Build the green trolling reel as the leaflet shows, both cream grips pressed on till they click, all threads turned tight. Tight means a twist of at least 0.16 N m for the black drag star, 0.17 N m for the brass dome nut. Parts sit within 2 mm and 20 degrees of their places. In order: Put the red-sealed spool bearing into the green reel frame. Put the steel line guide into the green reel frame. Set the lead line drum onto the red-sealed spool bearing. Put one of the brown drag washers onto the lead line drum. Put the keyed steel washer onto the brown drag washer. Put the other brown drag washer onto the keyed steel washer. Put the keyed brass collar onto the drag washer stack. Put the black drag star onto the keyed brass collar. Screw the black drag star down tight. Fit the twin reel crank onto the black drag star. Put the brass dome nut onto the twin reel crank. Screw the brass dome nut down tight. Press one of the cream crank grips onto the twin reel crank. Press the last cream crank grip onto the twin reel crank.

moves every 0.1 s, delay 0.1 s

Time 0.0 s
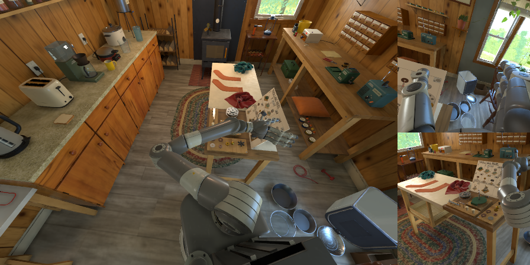C552 R615648369600507496498479402152t500408676i530590678m500590678r470590678e458647329

hold
B500500502
B500500508
B500500517
B500500526
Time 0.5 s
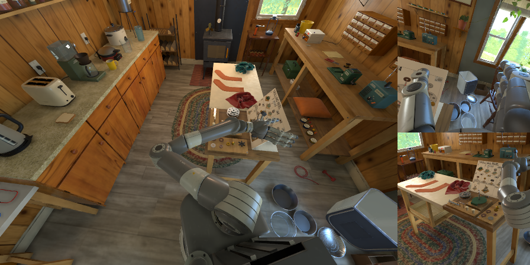C552 R615648369600507496498479402152t500408676i530590678m500590678r470590678e458647329

B500500533
R499500501 B500500541
B500500548
B500500554
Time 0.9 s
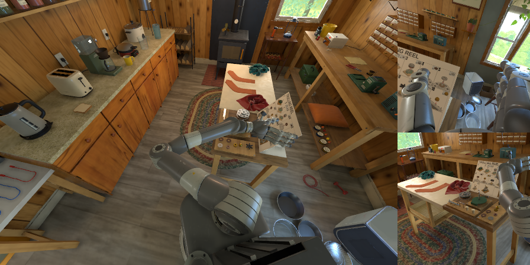C552 R615648370600507497498479402152t500408676i530590678m500590678r470590678e459647330

B500500560
B500500566
R499500500 B500500570
B500500574
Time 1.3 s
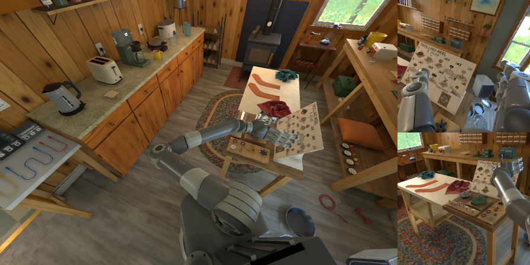C552 R615648370600507496498479402152t500408676i530590678m500590678r470590678e459647331

B500500577
B500500580
B500500581
B500500581
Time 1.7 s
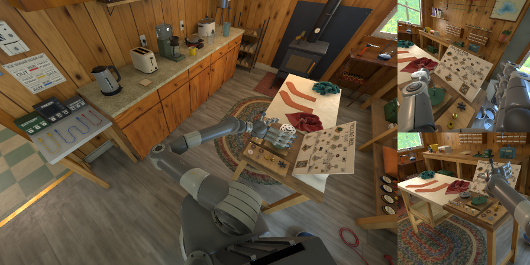C552 R615648370600507496498479402152t500408676i530590678m500590678r470590678e460648331

B500500581
B500500580
B500500578
B500500575
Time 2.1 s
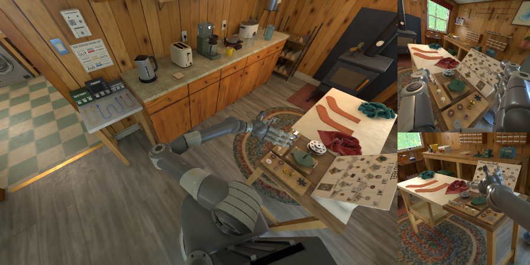C552 R615648370600507496498479402152t500408676i530590678m500590678r470590678e460648331

B500500571
B500500566
B500500561
B500500555
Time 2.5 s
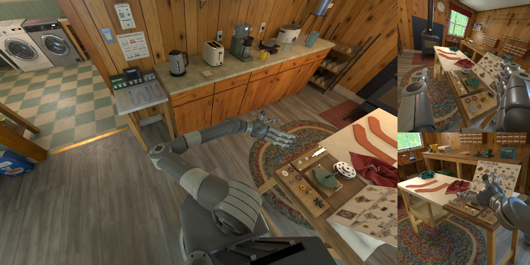C552 R615648370600507496498479402152t500408676i530590678m500590678r470590678e459648330

B500500549
R501500500 B500500542
B500500534
R501500499 B500500526
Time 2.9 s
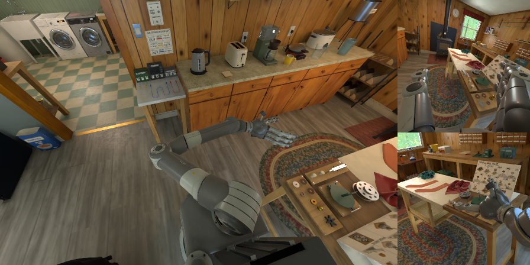C552 R615648370600507496498479402152t500408676i530590678m500590678r470590678e458648330

B500500518
B500500510
R501500500 B501500502
B504500496
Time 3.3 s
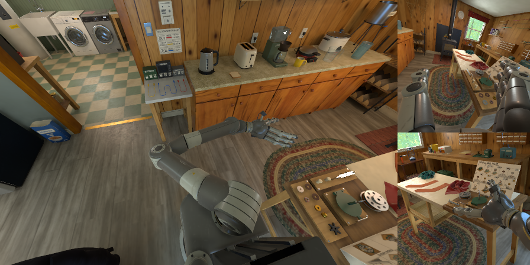C552 R615648370600507496498479402152t500408676i530590678m500590678r470590678e458647329

B510500491
B516500487
B521500482
B526499478
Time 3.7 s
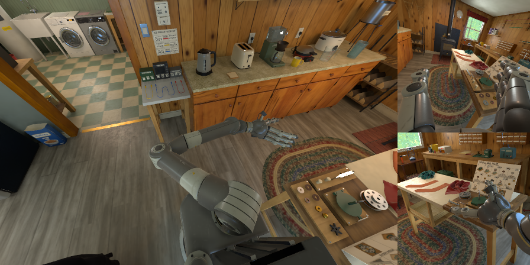C552 R615648370600507497498479402152t500408676i530590678m500590678r470590678e457647327

R501500500 B531499474
B537499471
B542499467
B546498463
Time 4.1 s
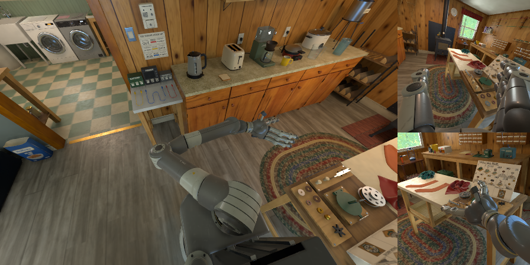C552 R615648370600507497498479402152t500408676i530590678m500590678r470590678e457647326

B549498459
R501500500 B553498457
B557498454
B561497450
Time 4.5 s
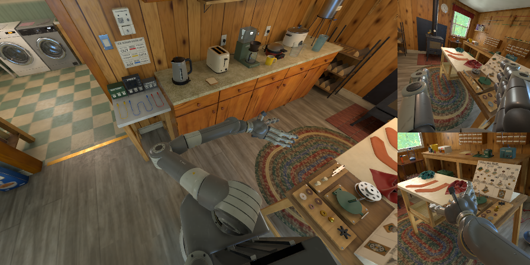C552 R616648370600507497498479402152t500408676i530590678m500590678r470590678e457647325

B564497448
B566497447
B568496445
B570496443
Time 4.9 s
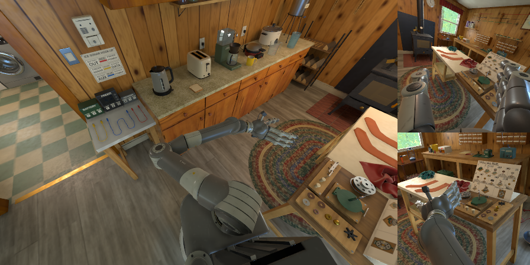C552 R616648369600507496498479402152t500408676i530590678m500590678r470590678e458647329

B572496443
B573496442
B573496441
B572496442
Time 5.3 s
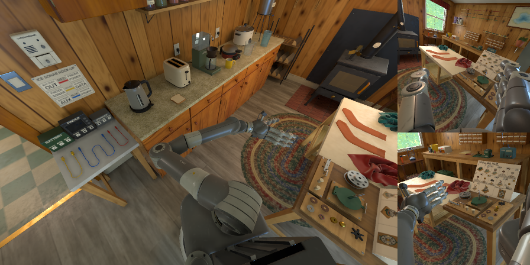C552 R616648369600507496498479402152t500408676i530590678m500590678r470590678e457647323

R501500499 B573496441
B572496442
B571496443
B568496445
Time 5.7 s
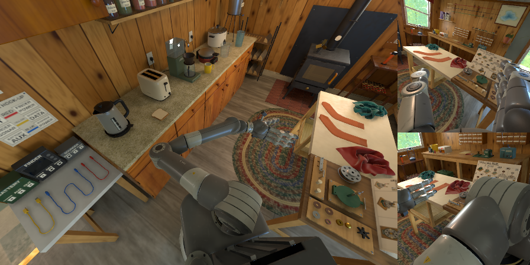C553 R616648369600507496498479402152t500408676i530590678m500590678r470590678e457647323

B567496446
B564496449
B562496451
B559497454
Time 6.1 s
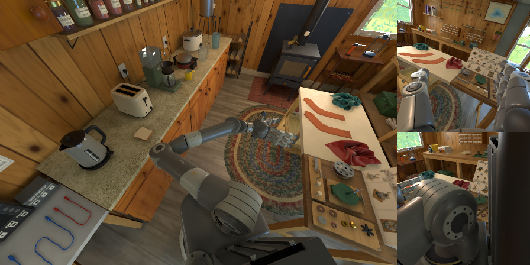C552 R616648369600507496498479402152t500408676i530590678m500590678r470590678e457647324

B555497457
B551497459
B547498463
B542498468
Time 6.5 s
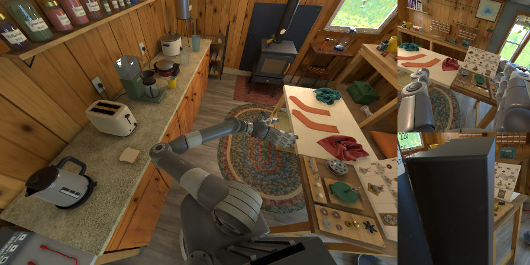C552 R616648369600507496498479402152t500408676i530590678m500590678r470590678e457647325

B538498471
B534498475
R500500501 B528499480
B522499486
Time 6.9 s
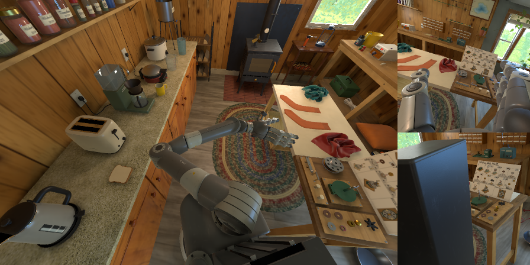C553 R616648369600507496498479402152t500408676i530590678m500590678r470590678e457647326

R499499499 B517499489
B512499492
B507499496
B502499497
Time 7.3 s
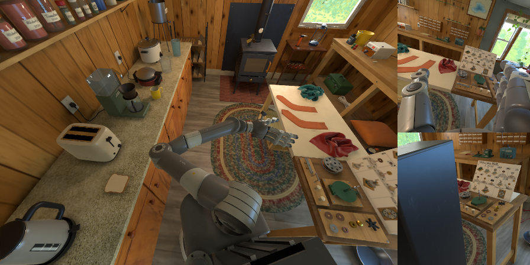C553 R615648369600507496498479402152t500408676i530590678m500590678r470590678e458647328

B501499492
B502499483
B504499475
R501501500 B505499469
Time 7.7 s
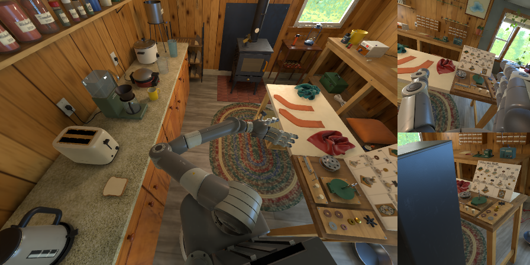C552 R615648370600507497498479402152t500408676i530590678m500590678r470590678e457647328

B506499463
B507499457
B509499451
R501500500 B510499445
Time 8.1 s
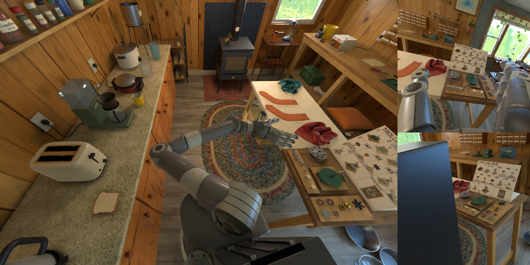C552 R615648369600507496498479402152t500408676i530590678m500590678r470590678e456647327

B511499440
B511499435
B512498431
B512498427
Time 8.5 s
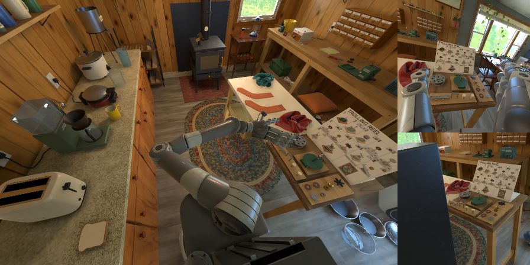C552 R616648369600507496498479402152t500408676i530590678m500590678r470590678e456647326

R501500500 B513498425
B513498422
B513498421
B513498420
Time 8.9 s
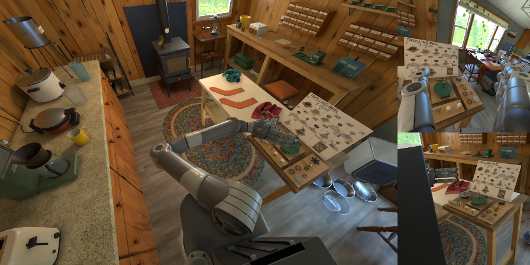C552 R616648369600507496498479402152t500408676i530590678m500590678r470590678e456647326

B514498420
B513498421
B513498423
B512498425
